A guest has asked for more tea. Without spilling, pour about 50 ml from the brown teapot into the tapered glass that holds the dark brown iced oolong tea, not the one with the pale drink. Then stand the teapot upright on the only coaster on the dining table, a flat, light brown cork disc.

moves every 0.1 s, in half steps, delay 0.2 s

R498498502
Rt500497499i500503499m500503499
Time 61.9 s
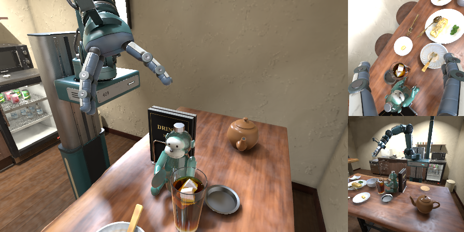C527 R481524320536574443407528477106t500437622i510562623m490562623e440466404

Rt500489494i500512494m500512494
Rt500479486i500522486m500522486
Rt500474480i500527480m500527480
Rt500479482i500522482m500522482
hold
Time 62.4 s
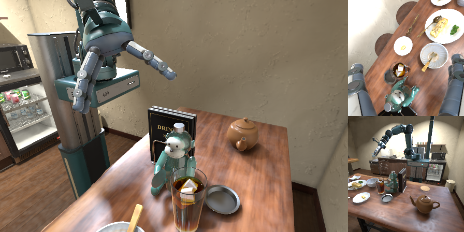C527 R481524320536574443407528477106t500423615i510576616m490576616e440466404

hold
hold
R500500502i500500501m500500501
R503500506500494502500t500509508i500490508m500490508
R511502511500486504500t500512510i500487510m500487510
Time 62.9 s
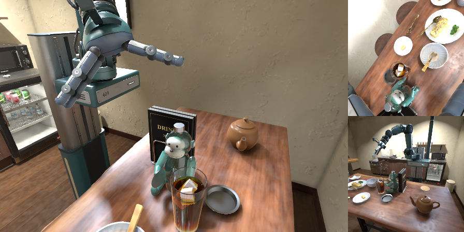C527 R481524320536574443407528477106t500407600i510593601m490593601e440466404

R518504518499478506500i500493506m500493506
R526506525499472508500i500495503m500495503
R531508533499468510500
R534510540499466510500t500494494
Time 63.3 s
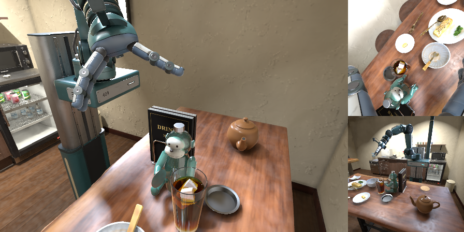C527 R484525322539575446409525468106t500422614i510582611m490582611e439466403

R537512546497466510500t500502500i500496502m500496502
R541514551497466510500t500501500i500500501m500500501
R542518555495468508500t500501501i500501500m500501500
R542520559495468508500i500501499m500501499
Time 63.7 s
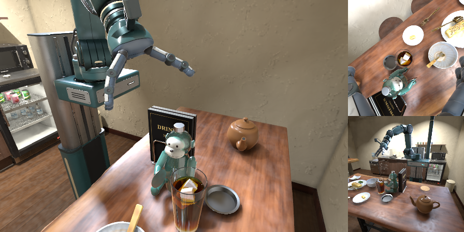C527 R492527331545577456418517446106t500419611i510578613m490578613e439466404

R542522563495468508500
R543524567493470507500
R545526571493472505500
R546528573494472503500
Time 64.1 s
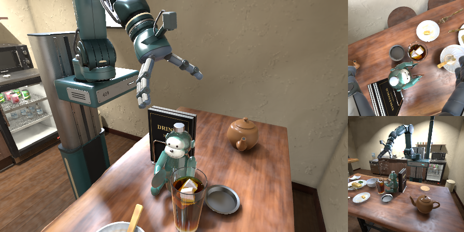C527 R502532344550579465433510426106t500420611i510578613m490578613e440466406

R544530573492474503500
R544532575492476503500
R544534579492476503500
R544536579490476503500
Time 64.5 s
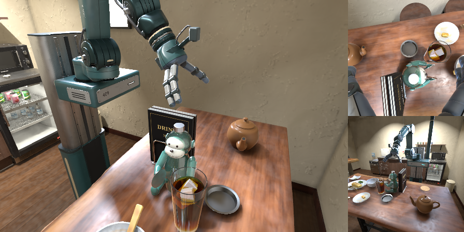C527 R512538360554579471450502414106t500420612i510579612m490579612e443466409

R544538579490478501500
R544540579490480499500
R542542579490482499500
R542544579488484499500
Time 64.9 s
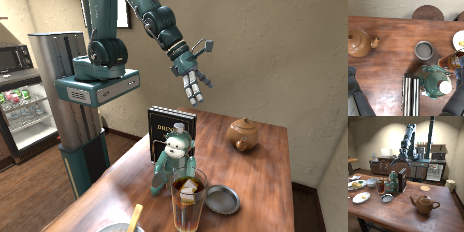C527 R523547377557578474466494406106t500420612i510579612m490579612e450466412

R542546579488484497500
R540548579486486497500
R538552576486488497500
R537556572485488494500
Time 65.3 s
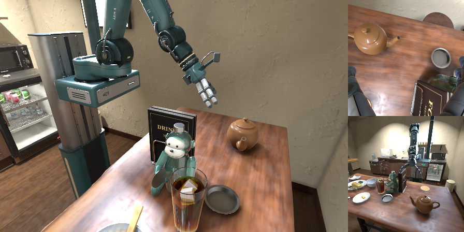C527 R533557395561575475478486403106t500420612i510579612m490579612e465468416

R535562570483490494500
R531564566481494492500
R526564555481498492500
R520560542481500492500
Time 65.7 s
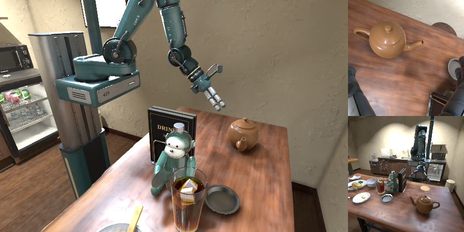C527 R542570411565570472486475404106t500420612i510579612m490579612e485476427

R511548527485500494500
R504534515488502495500
R500516504494502497500
hold
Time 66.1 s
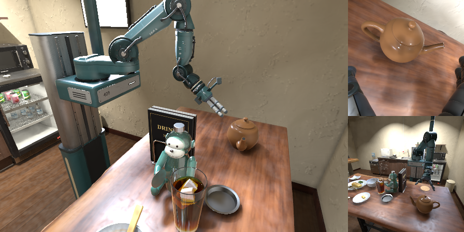C527 R548583421569562463485462409106t500420612i510579612m490579612e501490440

R496498500
hold
hold
hold
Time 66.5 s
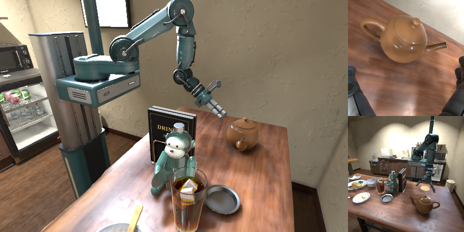C527 R548585422569560461484460410106t500420612i510579612m490579612e502494443

hold
R496496498
hold
hold
hold
